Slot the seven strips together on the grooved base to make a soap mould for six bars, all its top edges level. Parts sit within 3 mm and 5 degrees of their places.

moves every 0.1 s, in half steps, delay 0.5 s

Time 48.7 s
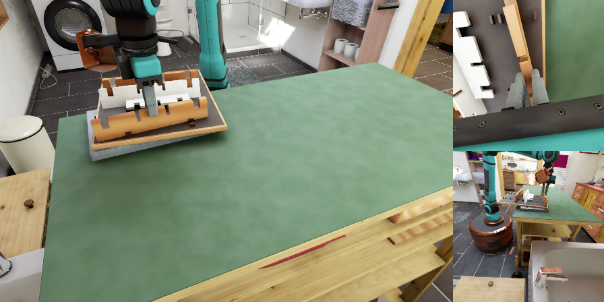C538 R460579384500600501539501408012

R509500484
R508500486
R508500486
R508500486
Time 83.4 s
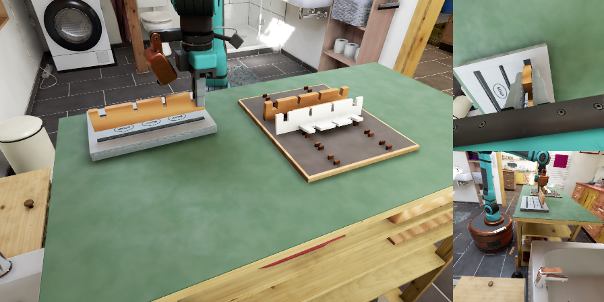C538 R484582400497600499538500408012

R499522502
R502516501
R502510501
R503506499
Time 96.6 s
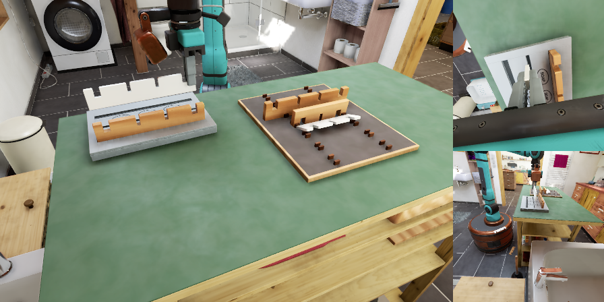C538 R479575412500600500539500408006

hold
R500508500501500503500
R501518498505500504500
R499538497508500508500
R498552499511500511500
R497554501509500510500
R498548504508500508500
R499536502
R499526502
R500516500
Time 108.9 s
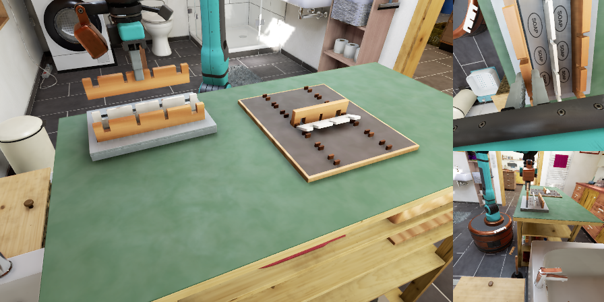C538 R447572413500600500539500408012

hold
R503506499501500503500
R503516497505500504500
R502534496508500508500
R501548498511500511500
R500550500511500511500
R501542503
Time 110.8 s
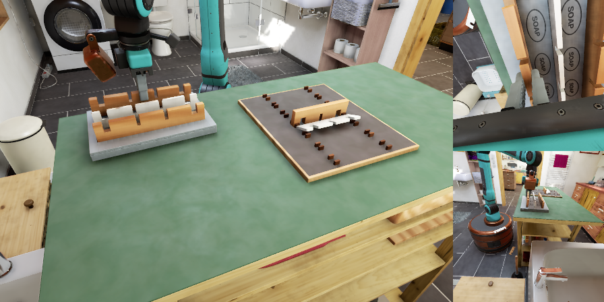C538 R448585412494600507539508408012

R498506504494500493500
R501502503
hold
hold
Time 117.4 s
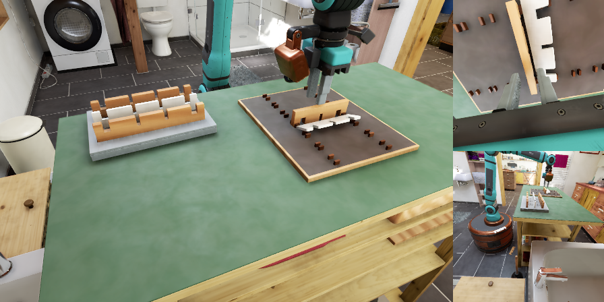C538 R553582401500600500536500407028

hold
R497500501
R497498501500500500472
hold
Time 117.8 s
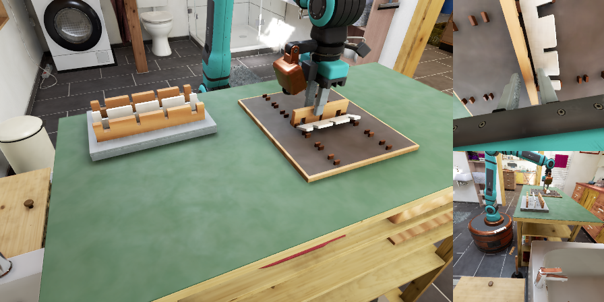C538 R553589401500600500536500407028

hold
R499498502
hold
hold
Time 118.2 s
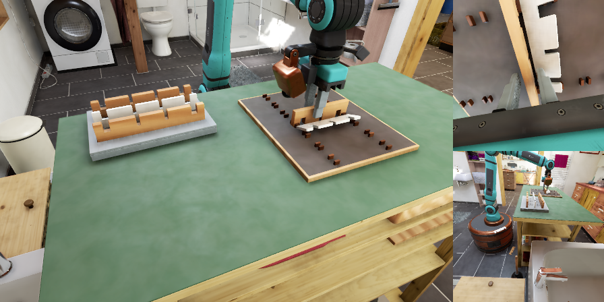C538 R553589401500600500536500407015

R499490502
R499484502
R499476502
R497474501
R497478501
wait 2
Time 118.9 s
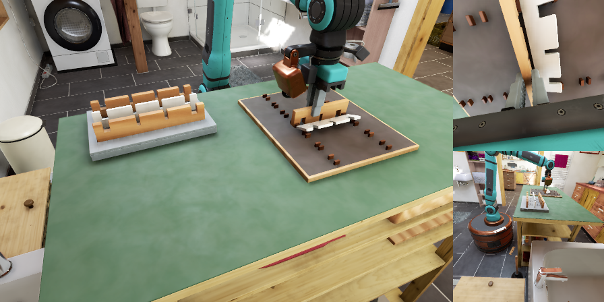C538 R553589401500600500536500407012

hold
hold
R499484504
R497468503
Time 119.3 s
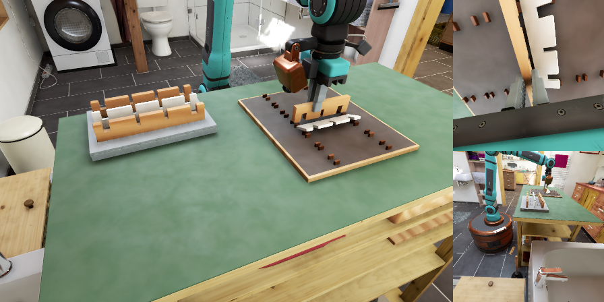C538 R553586401500600500536500407012

R484444502
R466426504500498500500
R440422505500494500500
R420430508500486500500
R413446507500474500500
R416464504500462500500
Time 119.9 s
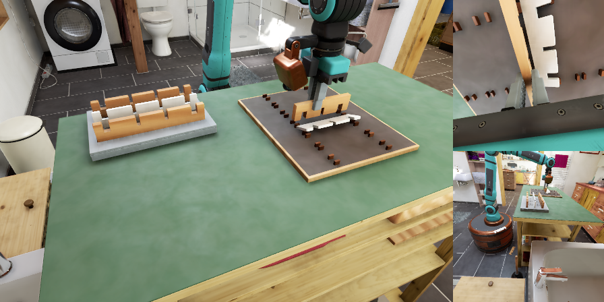C538 R553584401500600500536500407012

R421474506500454500500
R425482506500448500500
R426486507500446500500
R426490505500446500500
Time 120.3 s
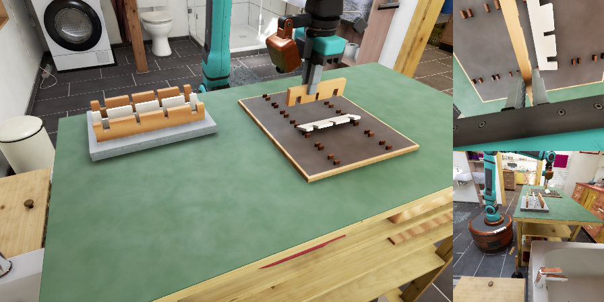C538 R545573401500600500539500408012

R427490505500446500500
R427492505499446501500
R429494506499446501500
R430496505498448501500
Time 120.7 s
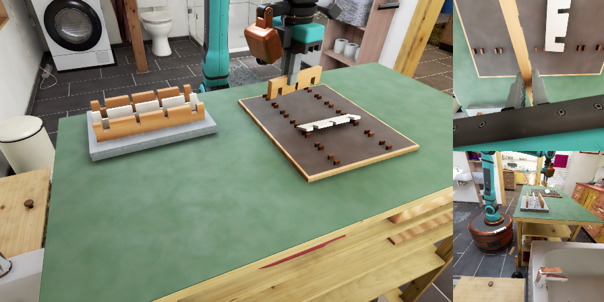C538 R533569402500600500560500420012

R431498506500448500500
R429498505500448500500
R428496505500446500500
R426496505500446500500
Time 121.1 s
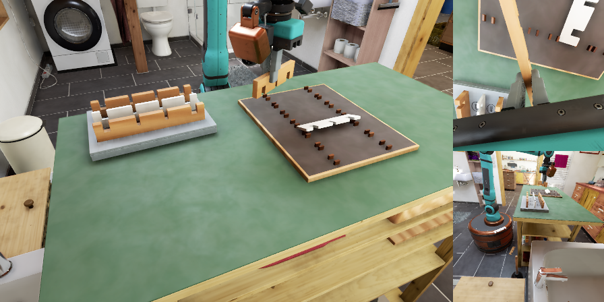C538 R522568402500600500580500440012

R426498506500446500500
R427498507500446500500
R426500506500446500500
R426500505500446500500
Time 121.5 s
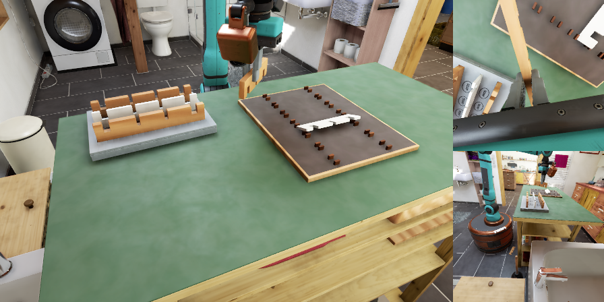C538 R511568403500600500593500464012

R426502505500444500500
R426502506500446500500
R425504507500448500500
R426506505500454500500
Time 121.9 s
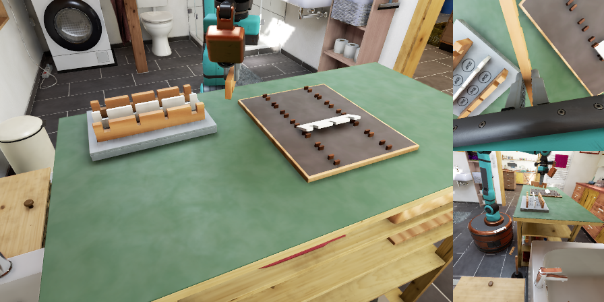C538 R501568404500600500600500492012

R433514504500466500500
R446520504499478502500
R464522504
R481518503
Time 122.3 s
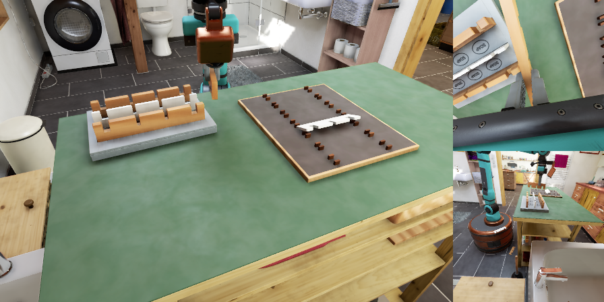C538 R489569404501600500598499520012

R492512503
hold
hold
hold
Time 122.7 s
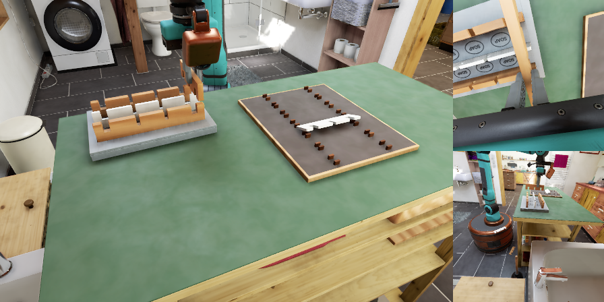C538 R480571405501600500593499538012

hold
hold
hold
hold
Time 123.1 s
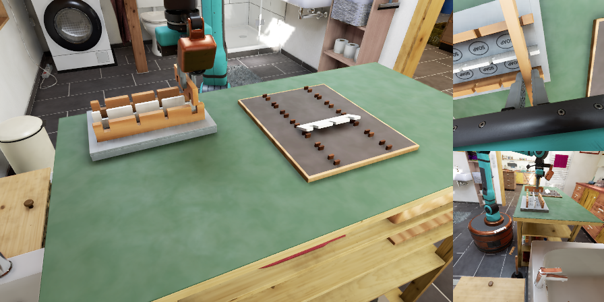C538 R478574405500600500592500539012

R501498503
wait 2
R502500501
R502504501
R501508503
R499512502
R499512502
R499512502
R501514503
R501514503
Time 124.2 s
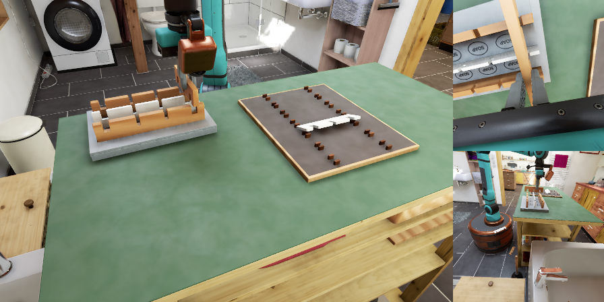C538 R478574405500600500592500539012

R501514503
R499514502
R499514502
R499514502
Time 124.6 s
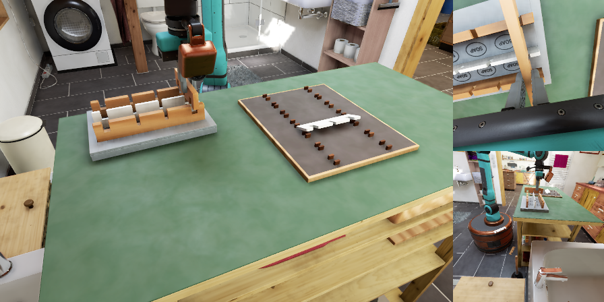C538 R478577405500600500592500539012

R501512503
R501512503
R501512503
R499512502
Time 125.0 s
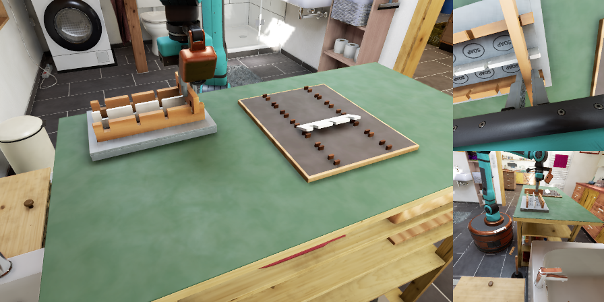C538 R478579405500600500592500539012

R500514500
R500514500
R499514502
R501514503
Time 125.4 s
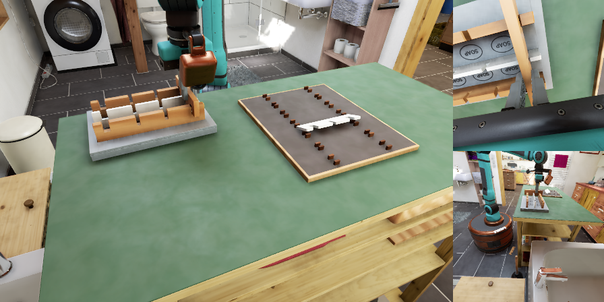C538 R478581405500600500592500539012

R501512503
R501510503
R499506502
R499504502
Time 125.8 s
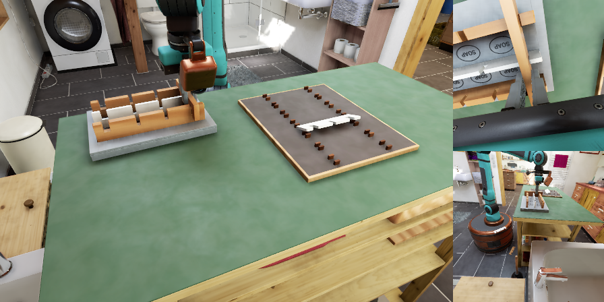C538 R478584405500600500592500539012

hold
hold
hold
hold
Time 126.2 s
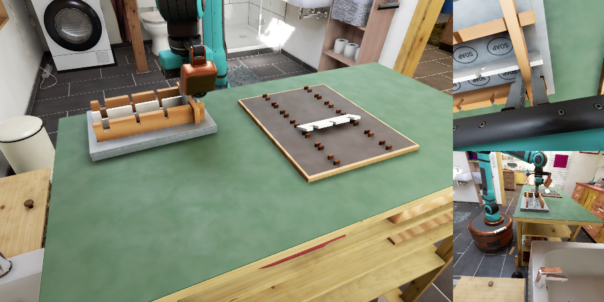C538 R478586405500600500592500539012

R501498503500500500516
hold
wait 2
R504498502500500500529
R515496500
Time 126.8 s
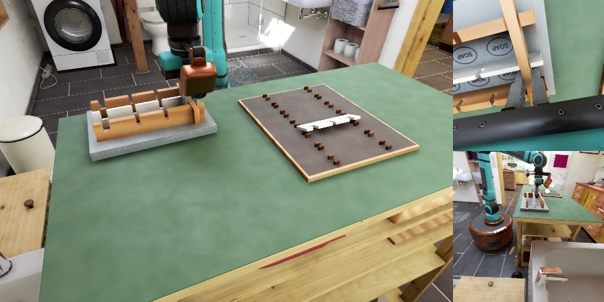C538 R478586405500600500592500539012

R530494500500496500500
R553492498500486500500
R571490497497476501500
R585490496497464501500
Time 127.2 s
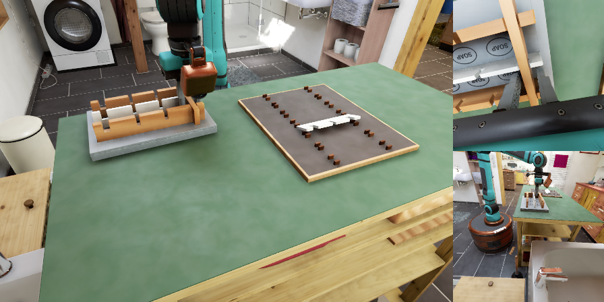C538 R478586405500600500592500539038

R590488497496456500500
R599492496496450500500
R601494495496446500500
R601494495496446499500
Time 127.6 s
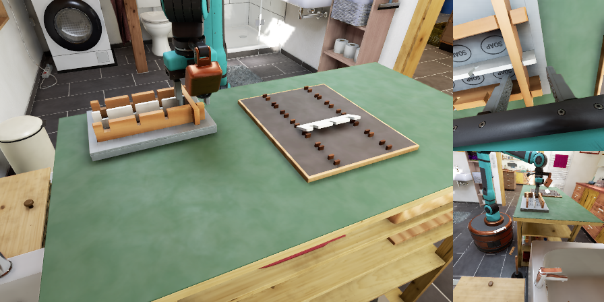C538 R483586405500600500591500542057

R601498496498444499500
R599498496499446499500
R595494496499446499500
R594490496496448498500
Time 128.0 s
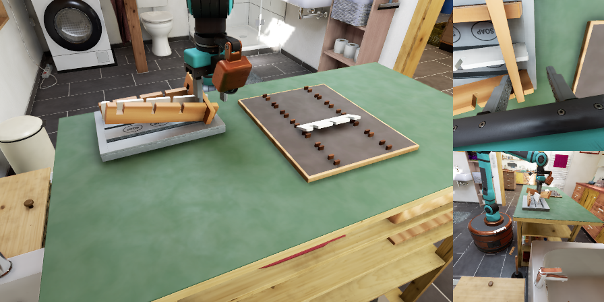C538 R495584404498600497580503560058

R595488497496448498500
R594488497496448500500
R593486497496446500500
R592486495496446502500
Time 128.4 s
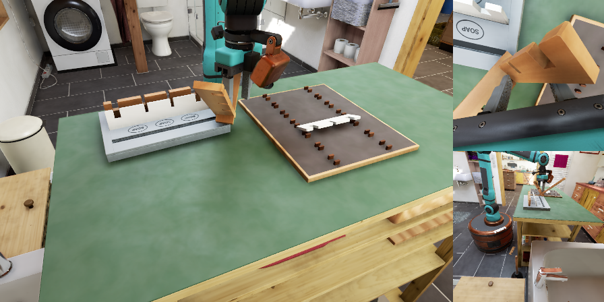C538 R509583403498600495563505578057

R592488496496448501500
R592488496496448501500
R593488496494448501500
R594488496494448501500
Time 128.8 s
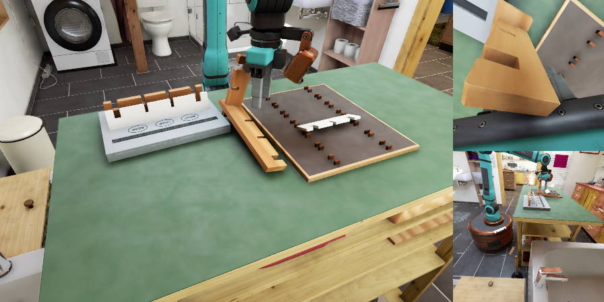C538 R525582402500600493536507593057

R594488497494448500500
R594490497496448500500
R593492497496450500500
R592498496496458499500
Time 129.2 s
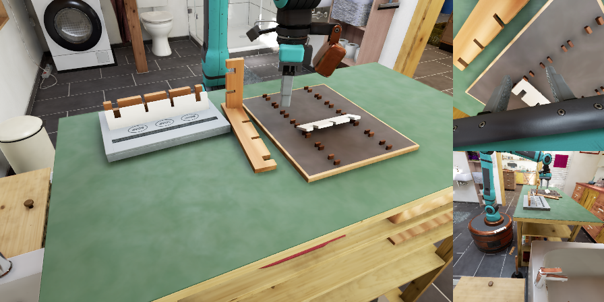C538 R538580401501600491509509599057

R587504497498466500500
R567514498498478499500
R544524500
R523526502
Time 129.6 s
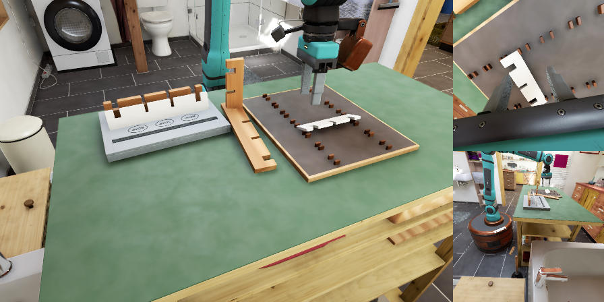C538 R553579400503599489482512598057

R507518503
R501510503
hold
hold
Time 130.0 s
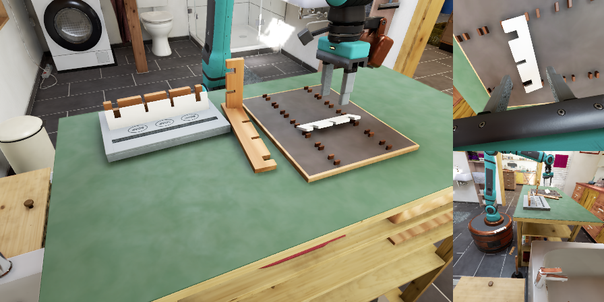C538 R565580399504599488465513593057

hold
hold
hold
hold
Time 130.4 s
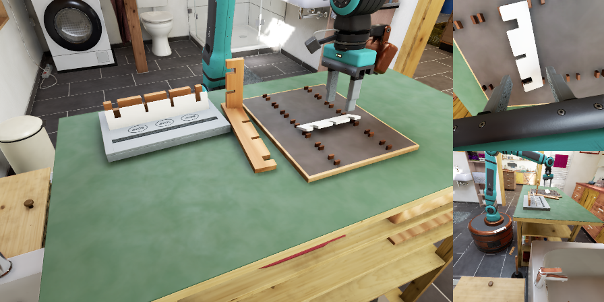C538 R567583399505599488464513592057

R497496501
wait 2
R498506499
R500516496
R500532494
R500542496
R499542497
R498536499
hold
